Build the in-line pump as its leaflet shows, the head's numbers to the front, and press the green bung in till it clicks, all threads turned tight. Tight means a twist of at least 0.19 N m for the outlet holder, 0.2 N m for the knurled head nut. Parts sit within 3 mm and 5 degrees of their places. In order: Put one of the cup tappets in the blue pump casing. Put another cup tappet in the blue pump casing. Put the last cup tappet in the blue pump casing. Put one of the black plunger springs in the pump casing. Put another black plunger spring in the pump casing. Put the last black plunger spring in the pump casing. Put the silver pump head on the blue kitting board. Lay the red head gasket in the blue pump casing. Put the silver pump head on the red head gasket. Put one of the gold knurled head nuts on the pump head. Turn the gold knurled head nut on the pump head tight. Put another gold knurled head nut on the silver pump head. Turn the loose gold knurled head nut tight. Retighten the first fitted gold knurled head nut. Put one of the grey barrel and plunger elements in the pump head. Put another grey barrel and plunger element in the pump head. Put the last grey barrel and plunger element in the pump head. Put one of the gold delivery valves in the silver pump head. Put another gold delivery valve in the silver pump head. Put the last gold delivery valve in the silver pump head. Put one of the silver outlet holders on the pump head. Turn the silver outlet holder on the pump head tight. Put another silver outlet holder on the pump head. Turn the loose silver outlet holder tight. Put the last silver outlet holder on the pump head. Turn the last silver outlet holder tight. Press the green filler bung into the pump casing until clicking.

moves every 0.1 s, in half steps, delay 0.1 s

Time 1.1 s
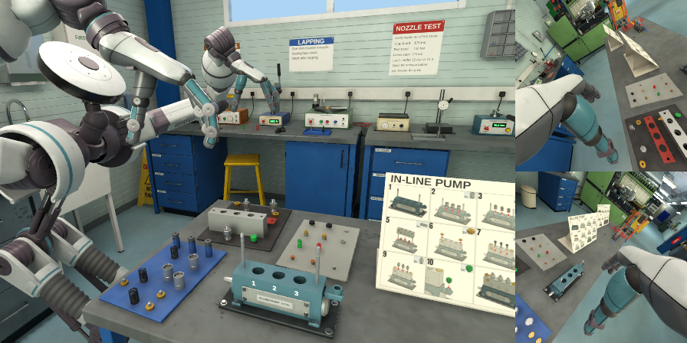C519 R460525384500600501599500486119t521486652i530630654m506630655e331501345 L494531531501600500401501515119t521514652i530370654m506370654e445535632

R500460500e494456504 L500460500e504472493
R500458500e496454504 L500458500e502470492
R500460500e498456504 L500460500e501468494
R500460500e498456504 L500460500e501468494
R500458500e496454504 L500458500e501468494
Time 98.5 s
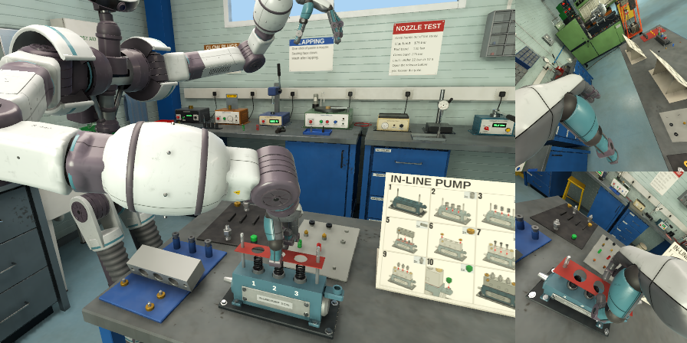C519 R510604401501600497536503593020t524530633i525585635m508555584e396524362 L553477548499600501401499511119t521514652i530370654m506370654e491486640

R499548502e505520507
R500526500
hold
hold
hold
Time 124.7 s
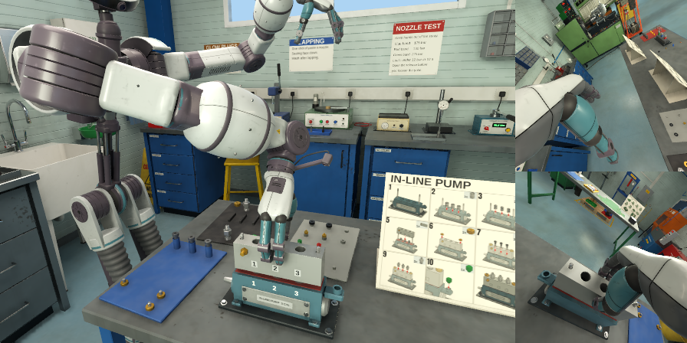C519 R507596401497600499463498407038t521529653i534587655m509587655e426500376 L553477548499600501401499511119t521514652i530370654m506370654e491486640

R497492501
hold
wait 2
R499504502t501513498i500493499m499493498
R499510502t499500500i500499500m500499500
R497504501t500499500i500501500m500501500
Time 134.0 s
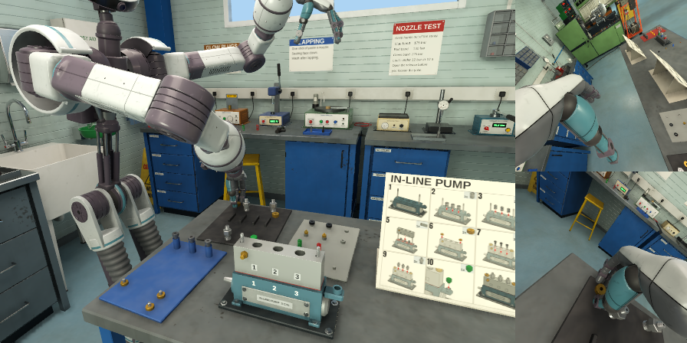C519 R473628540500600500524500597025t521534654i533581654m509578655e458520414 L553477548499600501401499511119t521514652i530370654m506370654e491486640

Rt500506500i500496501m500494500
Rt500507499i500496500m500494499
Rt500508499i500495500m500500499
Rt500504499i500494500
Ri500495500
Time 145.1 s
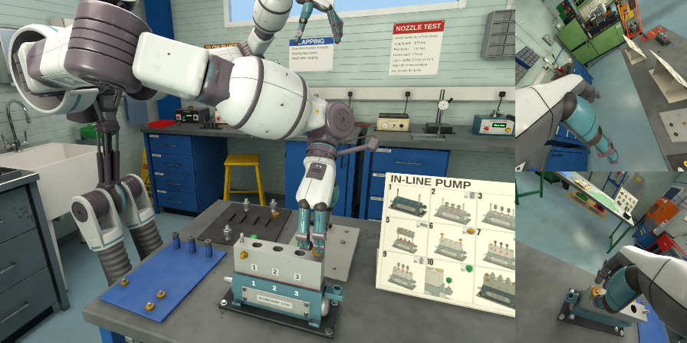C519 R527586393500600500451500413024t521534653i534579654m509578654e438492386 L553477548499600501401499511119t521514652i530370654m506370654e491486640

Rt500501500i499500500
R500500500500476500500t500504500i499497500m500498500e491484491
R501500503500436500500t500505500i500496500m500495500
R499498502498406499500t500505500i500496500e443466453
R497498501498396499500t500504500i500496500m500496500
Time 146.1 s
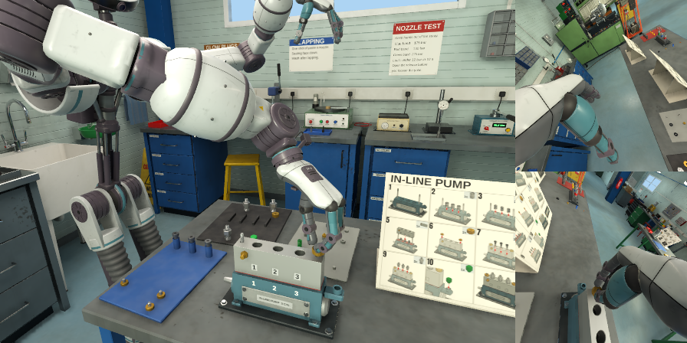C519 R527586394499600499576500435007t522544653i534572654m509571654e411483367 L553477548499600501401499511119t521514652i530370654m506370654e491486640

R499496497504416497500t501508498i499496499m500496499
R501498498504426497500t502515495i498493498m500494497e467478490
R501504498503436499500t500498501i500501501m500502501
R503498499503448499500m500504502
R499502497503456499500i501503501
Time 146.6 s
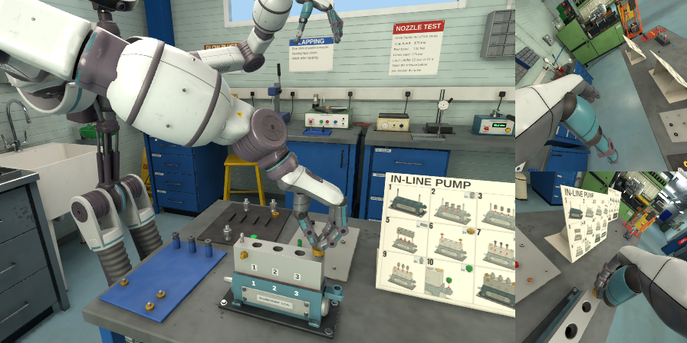C519 R527586394499600499600501495002t522548653i533570655m509570654e404478364 L553477548499600501401499511119t521514652i530370654m506370654e491486640

R502498496503460499500e488516492
R502498496503460499500e483544485
R499500497502458501500e478572482
R497502496502454501500e478588482
R502498496503452499500e485588490
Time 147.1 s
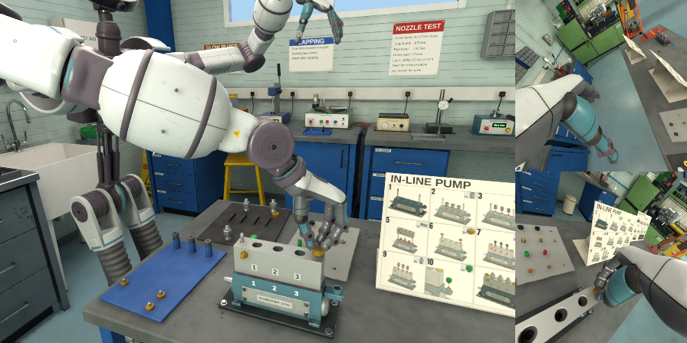C519 R527586393500600499595501530006t522545653i534571655m509571655e401487362 L553477548499600501401499511119t521514652i530370654m506370654e491486640

R498506499502452501500e496588496
R501500498500448500500e506584505
R500502500502436501500e523592516
R503500499502426501500e544592529
R500508500501416503500e569574541
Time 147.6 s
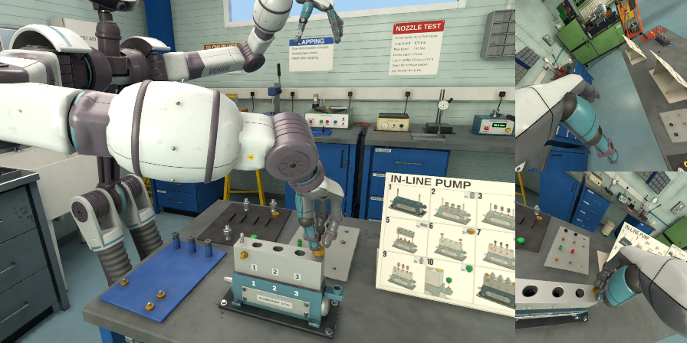C519 R528585393501600500567499574006t522545653i534571655m509571655e401509362 L553476548500600501401500511119t521514652i530370654m506370654e491486640

R501506498499408502500e593538551
R504500502499402502500
R503500504498398504500e621492575
R502502505497396505500e624478583
R503498504497396505500
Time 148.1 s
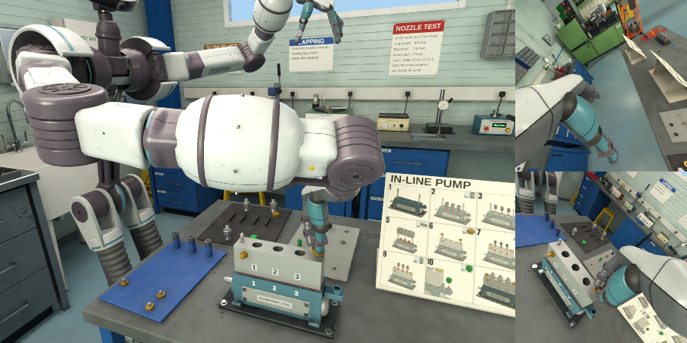C519 R528586393502600501485499599006t522545653i534571655m509571654e423519376 L553477548499600501401499511119t521514652i530370654m506370654e491486640

R501504503496418504500
R502514501496460504500
R499518497496512504500e501502503
R497518496496564504500e452508458
R496518494498594504500m500503502e411524428
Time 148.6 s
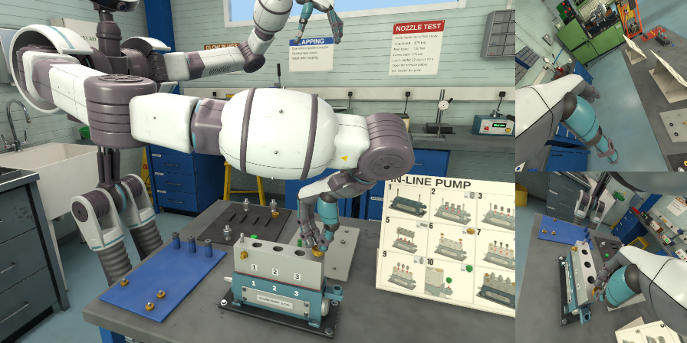C519 R528586394501600500460500591006t521544654i534571655m509569653e435517385 L553477549499600500401499511119t521514652i530370654m506370654e491486640

R497516492499604502500e388528419
R497516492500606500500m501504503e380520422
R496516494500608500500e379508430
R495516493502602501500m501504503e391498441
R494516495503588499500e409490454
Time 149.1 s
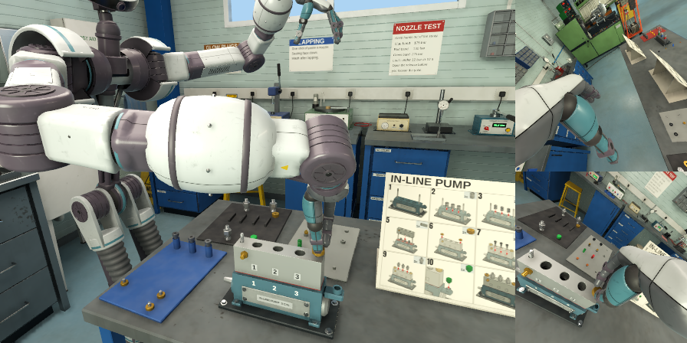C519 R528586394500600499551501586006t522545653i534571655m509571653e408519366 L553477548499600500401499511119t521514652i530370654m506370654e491486640

R495516497501580498500e426482465
R495516497501572498500m500503504e443478476
R495516497502564501500e460478482
R495516497502560501500e473478487
R496520498502560501500e478488491
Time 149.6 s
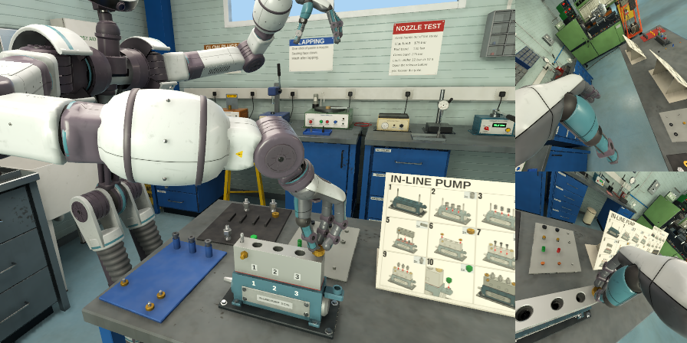C519 R528586393501600500590500543006t522545653i534571655m509571655e396513360 L553477548499600500401499511119t521514652i530370654m506370654e491486640

R496520500501560503500e485498495
R496520500501560503500m501504503
R496520500499560502500
R496520500499566502500m501505503
R497518501502572501500
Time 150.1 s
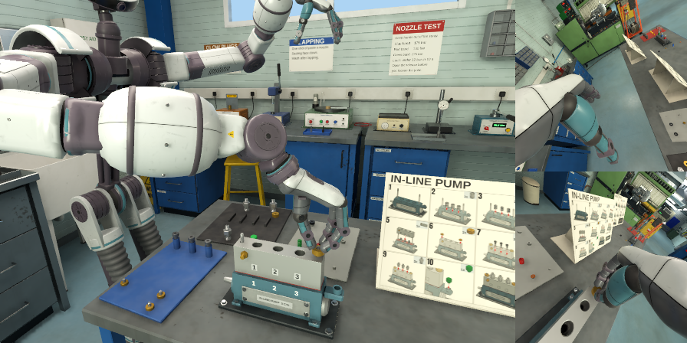C519 R528586393501600500599499483006t522545653i534571655m509570654e394512359 L553477548499600501401499511119t521514652i530370654m506370654e491486640

R497520501502578501500e535516515
R499520502501590503500e557516524
R499520502501600503500m500505503e577520534
R500520500499604502500e588526542
R502518501498606504500m500506503e593528551
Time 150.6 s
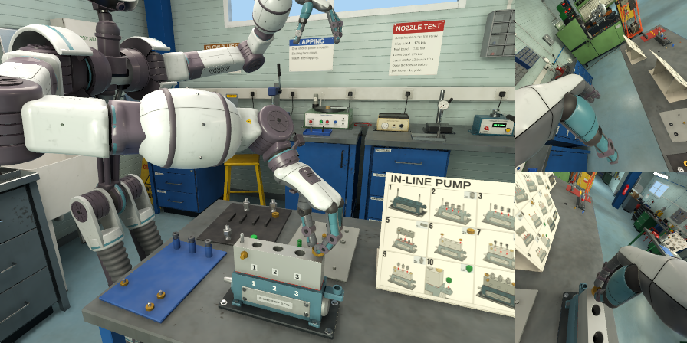C519 R528587394501600501553500415005t522545653i534571655m509570654e408516366 L553477548499600501401499511119t521514652i530370654m506370654e491486640

R500518500500606504500e596530559
R500518500499606502500m500507504e591530564
R499518502499606502500m500507504e591506564
R499516502498598504500m500508505e585470558
R500506500498562504500t499500500m500509505e557460538
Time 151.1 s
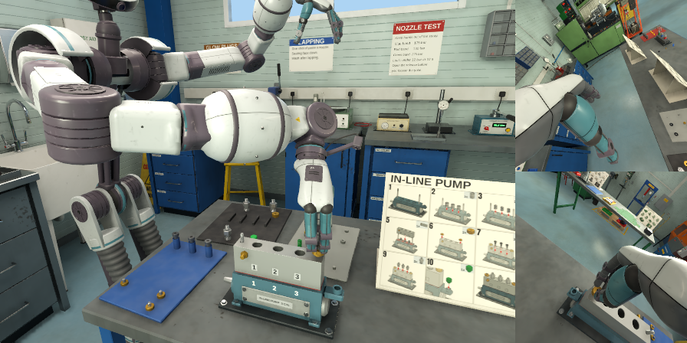C519 R528587394501600501469502405005t522545653i534571655m509569653e427520378 L553477548499600501401499511119t521514652i530370654m506370654e491486640

R500498500499516502500e521460511
R498498499497462501500e484446478
R497500496498420499500m501508504e453444456
R496502496500400500500m501506502
R496502496501396498500m501505502
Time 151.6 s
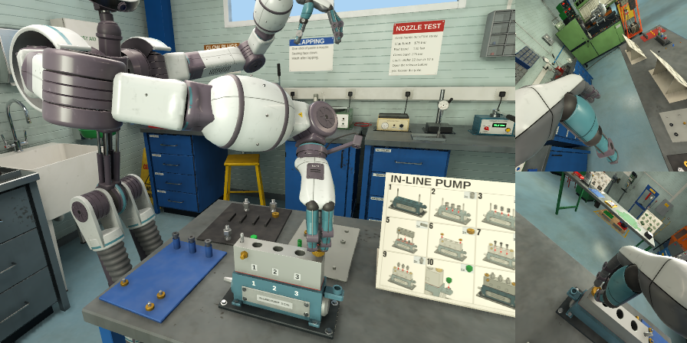C519 R528586394499600500491500400009t521545653i534571655m509576657e429507378 L553476548499600500401499511119t521514652i530370654m506370654e491486640

R499502497501396498500m500496498
R501502498501396498500m500493497
R500502500502396496500e407490453
R498502499502398496500
R498500499502408496500e430490469
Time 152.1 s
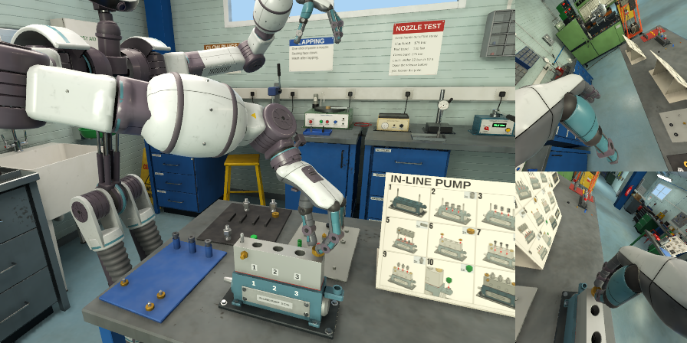C519 R527586394498600499582501443007t521545653i534571655m510572655e403502362 L553476548500600500401499511119t521514652i530370654m506370654e491486640

R499502497504420497500
R501502498505430498500
R501502498504438497500e477490493
R501502498503444499500
R500500500503446499500
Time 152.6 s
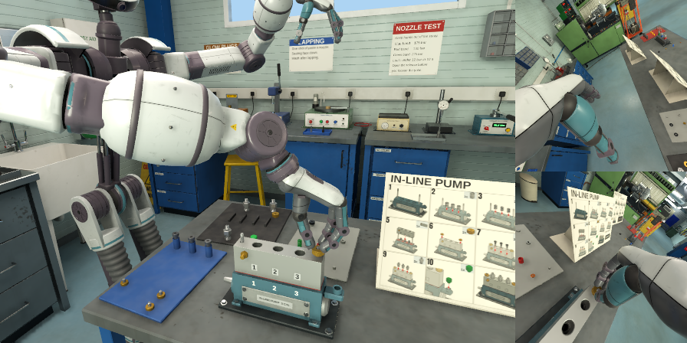C519 R527586393500600499600501504006t521545653i534571655m510572655e395500359 L553476548500600500401500511119t521514652i530370654m506370654e491486640

R500502500503446499500
R501502498503448499500
R504502497503448499500e515518505
R501504498502446501500
R502502501502444501500
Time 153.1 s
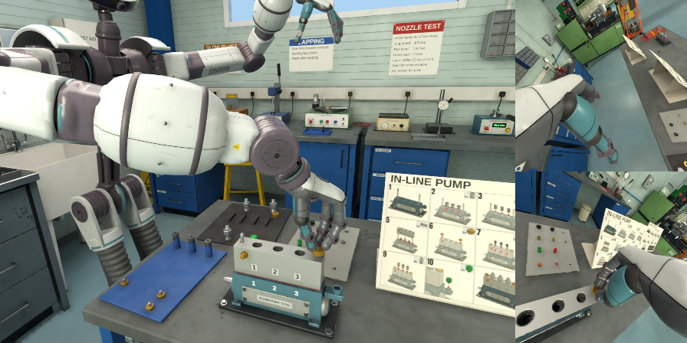C519 R527586393501600499586500551006t521545653i534571655m510572655e398504360 L553476548500600501401499511119t521514652i530370654m506370654e491486640

R500504500501436503500
R500504500501430503500e554530525
R502502501501420503500
R504502500499408502500e596520550
R504504502499398502500
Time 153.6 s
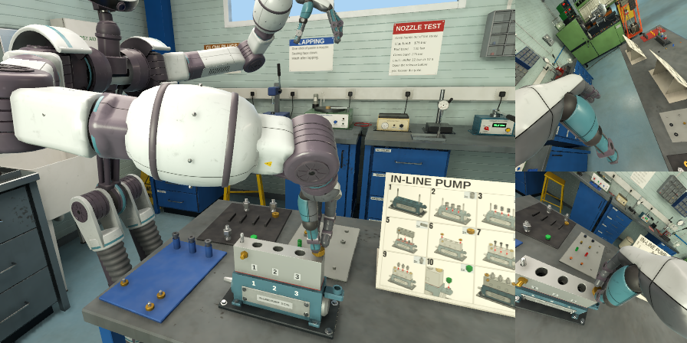C519 R527586393501600500541500591006t521545653i534571655m510572655e408511365 L553476548500600501401500511119t521514652i530370654m506370654e491486640

R504502502498396504500e621506576
R503502504497396505500
R501500503497396505500e613492591
R501498503497420505500
R501498503496460504500
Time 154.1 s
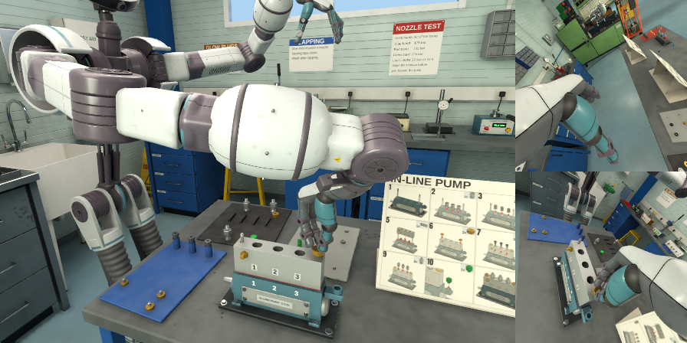C519 R528586393502600502450499586006t521545653i534571655m510571655e435513384 L553477548499600501401499511119t521514652i530370654m506370654e491486640

hold
hold
hold
hold
R500512500
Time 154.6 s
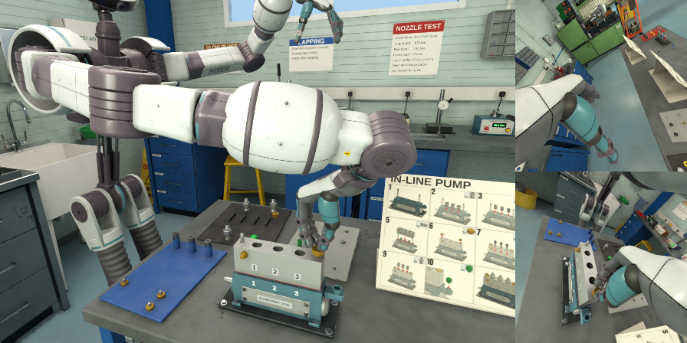C519 R528586393500600500441500581006t521545653i534571655m510571655e441513389 L553477548499600501401499511119t521514652i530370654m506370654e491486640

R500520500500508500500
R499518497500544500500
R500516496499582502500m500502501e429510437
R498516495500600500500m500503502e402504419
R498516495501604498500e388502417
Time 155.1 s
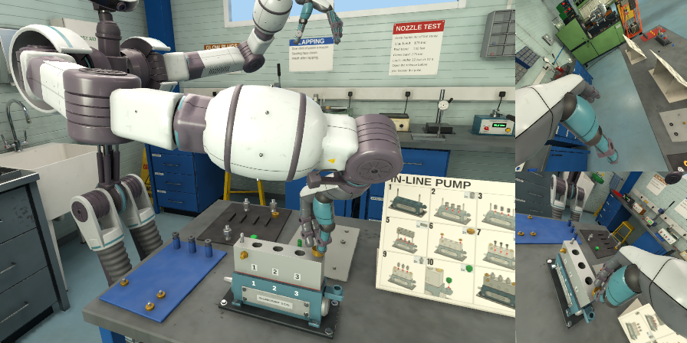C519 R528587394500600499478501598005t521545653i534571655m509569653e434514383 L553477549499600500401499511119t521514652i530370654m506370654e491486640

R498516495501606498500m500504503e382500423
R498516495503604499500t500499500e388494433
R496514494503592499500e405486448
R496514494503582499500m500504504e423478461
R497514496501574498500m500504504e440472472
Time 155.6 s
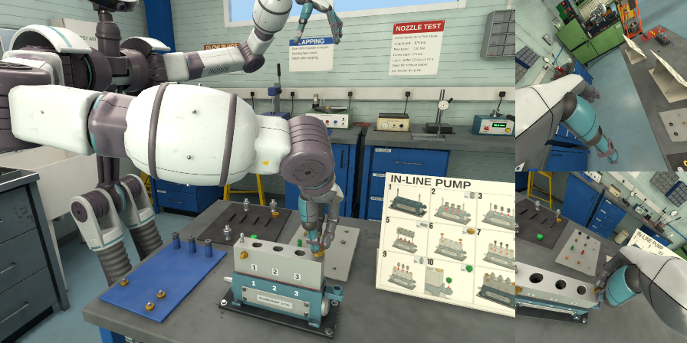C519 R528587394499600499563501578005t522546653i534571655m509570653e407511364 L553477549499600500401499511119t521514652i530370654m506370654e491486640

R497514496501562498500m500505504e458468481
R497514496501554498500t500499500m500506504e476458490
R497516496503550499500m500507504e487454495
R497516496502550501500
R497516496502550501500m501508504
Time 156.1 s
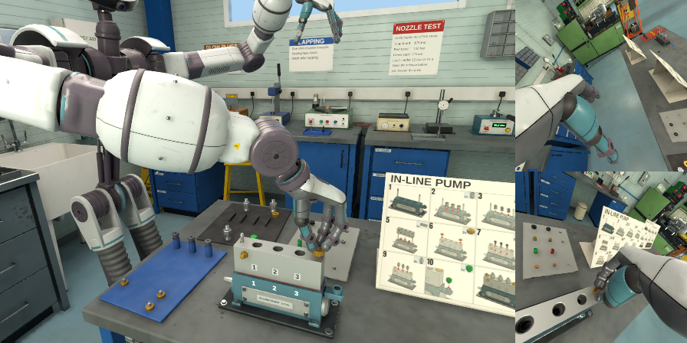C519 R528587394500600500596500529006t521544653i534571655m508569654e398497360 L553477548499600500401499511119t521514652i530370654m506370654e491486640

R496516498500550500500t500501500e493500496
R496516498499550502500m501508505e495516497
R497516496501550503500e503516499
R499518497501558503500m501508505e512512504
R499518497500568500500e521514508
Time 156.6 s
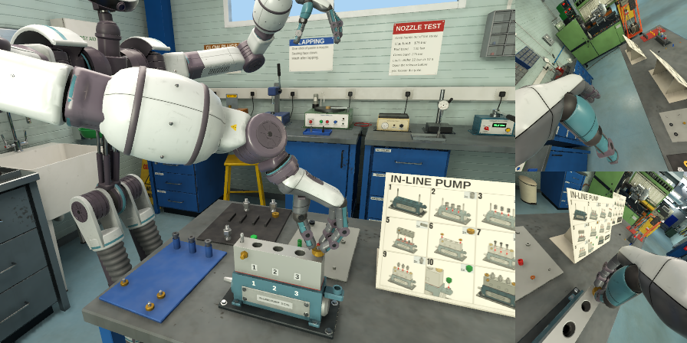C519 R528587394500600500599500488005t522545653i534571655m509570654e397497359 L553477548499600501401499511119t521514652i530370654m506370654e491486640

R498518499500574500500e531514514
R498518499501584503500e550516521
R499520497501596503500m500508504e571518532
R499520497501604503500e585518540
R498518499501606503500e592522549
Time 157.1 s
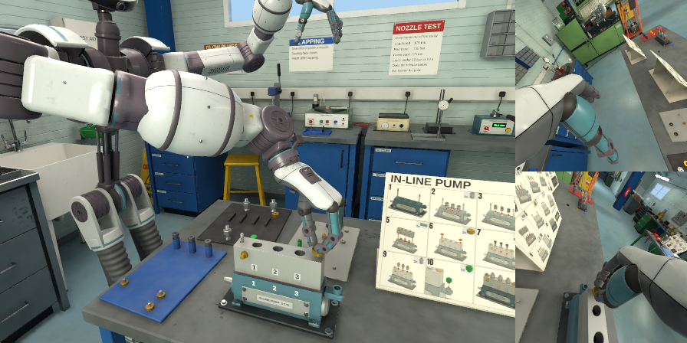C519 R528587394501600501554500416005t522545653i534571655m509570655e412500366 L553477548499600501401499511119t521514652i530370654m506370654e491486640

R498520499500606504500m500509504e591526555
R498520499500604504500e589532558
R496518498500604504500e583536562
R496518498498600504500e571540558
R496508500499566502500m501510504e546524539
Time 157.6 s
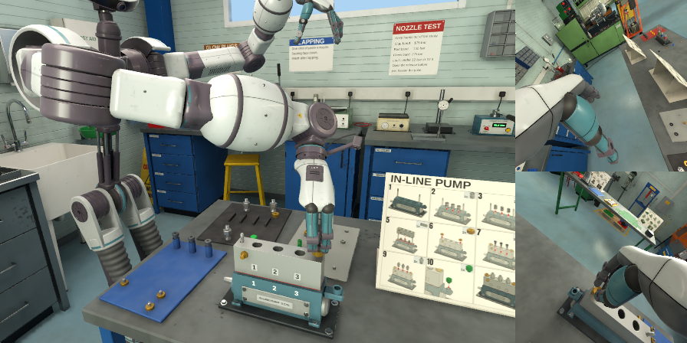C519 R528587394501600501471501404005t522545653i534571655m509570654e429506378 L553477548499600501401499511119t521514652i530370654m506370654e491486640

R496500500499522502500
R496498498499468502500m501510504
R496500498499422502500m500507503
R496500500500400500500m500495498
R496500500501396498500m499492497
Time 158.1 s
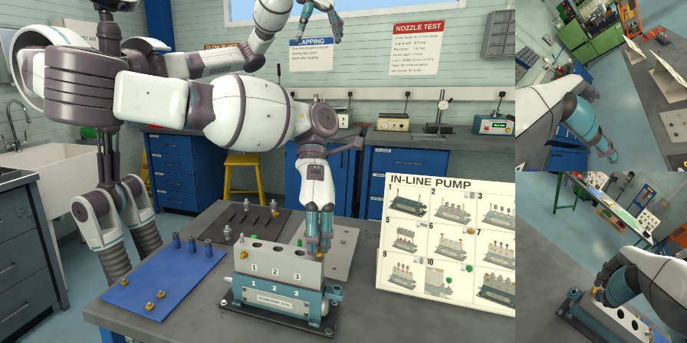C519 R528586393499600500489500401010t521545653i534571655m510580658e430506378 L553476548499600500401499511119t521514652i530370654m506370654e491486640

R498502499501396498500
R498504499503394499500m500497499e406484446
R498502499503394499500
R498500499504396497500m500499499e413488459
R496502498504408497500
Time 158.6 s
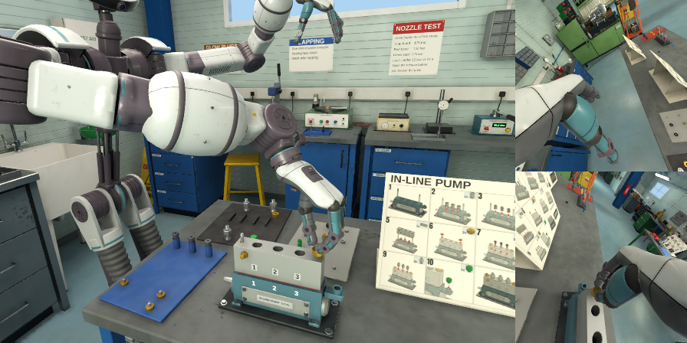C519 R528586394498600499576501435006t521545653i534571655m509572655e408501364 L553476548499600500401499511119t521514652i530370654m506370654e491486640

R499500497502420496500
R501500498504428497500e463490488
R501502498503436499500
R501500498503444499500
R498506499503446499500
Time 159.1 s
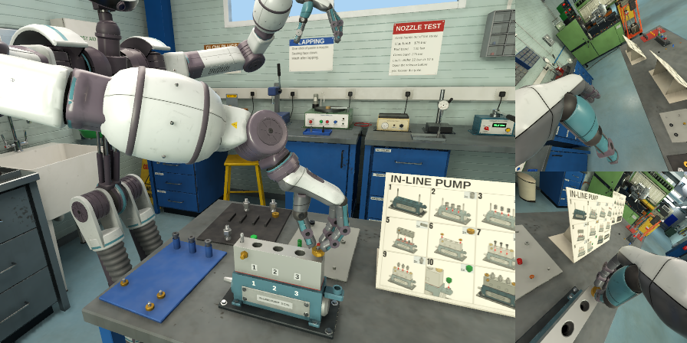C519 R527586393500600499600500498006t521545653i534571655m509571654e396498359 L553476548500600500401500511119t521514652i530370654m506370654e491486640

R501504498503446499500
R501500498503446499500e508510502
R501500498503446499500
R501500498502448501500
R502502501502446501500e526534511
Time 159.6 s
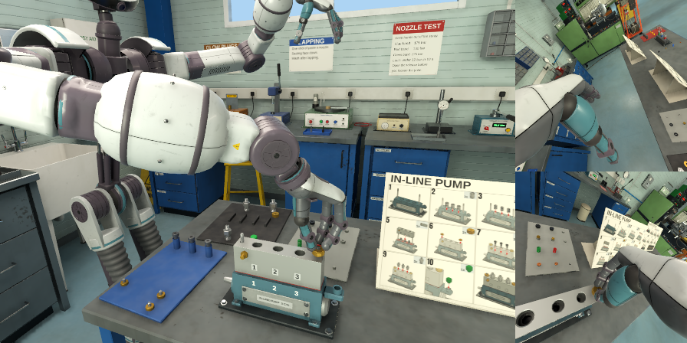C519 R527586393501600499587500550006t521545653i534571655m509571654e398503360 L553477548499600501401499511119t521514652i530370654m506370654e491486640

R502500501502436501500
R501502498501428503500
R501504498501420503500e570530535
R502502501501410503500
R504500502501400503500
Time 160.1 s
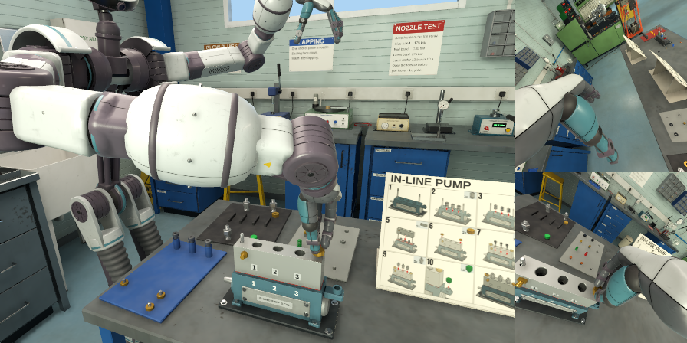C519 R527586393501600500542500591006t521545653i534571655m509571654e408511365 L553476548500600501401499511119t521514652i530370654m506370654e491486640

R503504504500396504500e619508575
R503502504498396504500
R504498502496396503500
R501498503498416504500e587490577
R499498502497456505500
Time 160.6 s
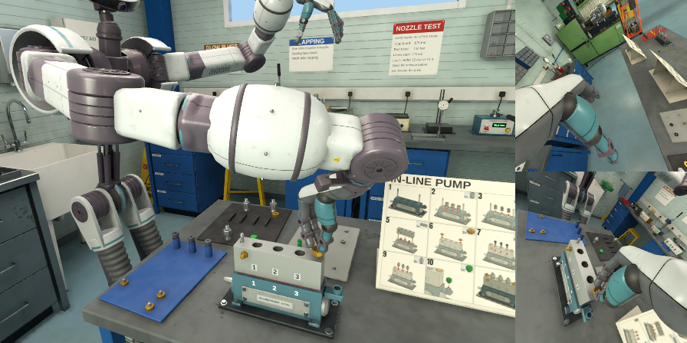C519 R528586393502600502451500587006t521545653i534571655m509571654e435513383 L553477548499600501401499511119t521514652i530370654m506370654e491486640

R498498499
R498502499496498503500
hold
R501504498
R500514500
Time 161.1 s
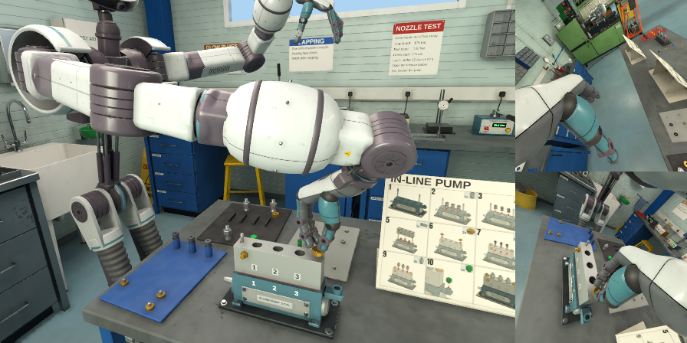C519 R528586393500600500441500581006t521545653i534571655m509571654e441512389 L553477548499600501401499511119t521514652i530370654m506370654e491486640

R499518502500520500500
R500516500500560500500
R500514496500592500500m500502502e414510426
R498514495500604500500m500503503e395504416
R498514495501606498500e385500417
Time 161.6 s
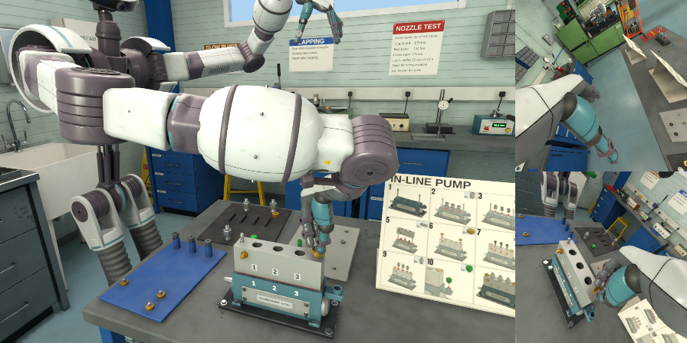C519 R528587393500600499485501599005t522545653i534571655m509570653e432513381 L553477548499600500401499511119t521514652i530370654m506370654e491486640

R498514495501606498500m501503503e383496425
R496514494503600499500t499499500m501504504e394488440
R496514496504588497500e413482454
R496514496502578496500m500505504e429474467
R496516498501568498500m500506504e449470477
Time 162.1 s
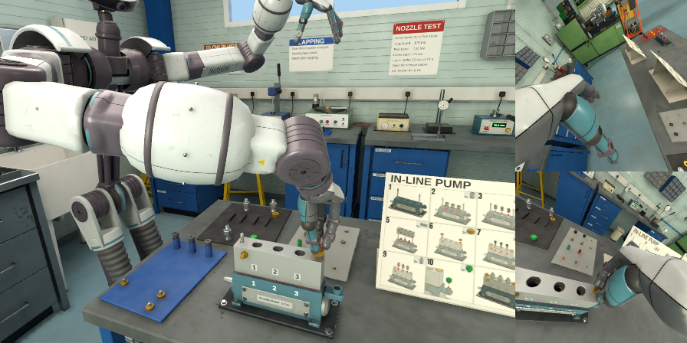C519 R528587394500600499573501569005t521544653i534571655m509569653e403507362 L553477548499600500401499511119t521514652i530370654m506370654e491486640

R496514498503558499500e470462485
R497516496502554501500m501507504e482452491
R498516499502552501500e491452496
R496516498500550500500e496460500
R496516498502548501500m501508504e496482500
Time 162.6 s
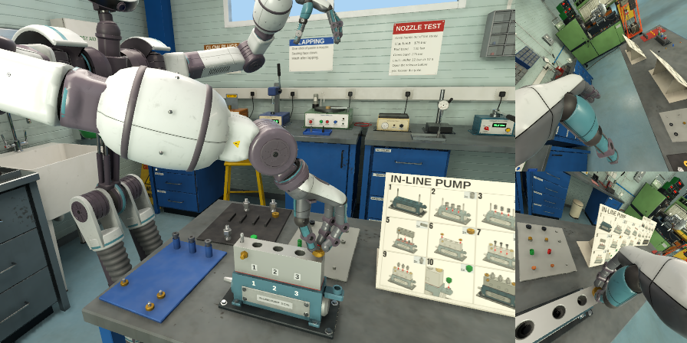C519 R528587394501600500597499525006t521544653i534571655m509569654e398495360 L553477548499600501401499511119t521514652i530370654m506370654e491486640

R496516498502548501500e495506497
R496516498501548503500m500508504
R496518498501550503500
R498516499499558502500
R499516497500568500500
